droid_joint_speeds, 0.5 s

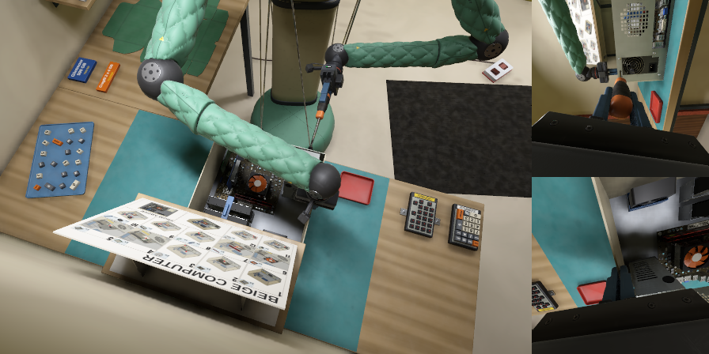R joints 67 22 -82 86 68 -87 77, 810 20 162, 0 0 -100, -24 -97 0, 3. L joints 23 46 -93 131 -72 -76 -12, 442 60 158, 97 -25 0, 7 29 -96, 29. Torso joints 916. Base. Camera 1102 -98 1138, -36 -3 -93, -5 100 -1

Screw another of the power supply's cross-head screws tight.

[0.00, 0.00, 0.00, 0.00, 0.00, 0.00, 0.00, 1.00, -0.18, -0.05, 0.18, 0.00, -0.03, 0.10, 1.85, 1.00, -0.002, 0.000, 0.000, 0.000]
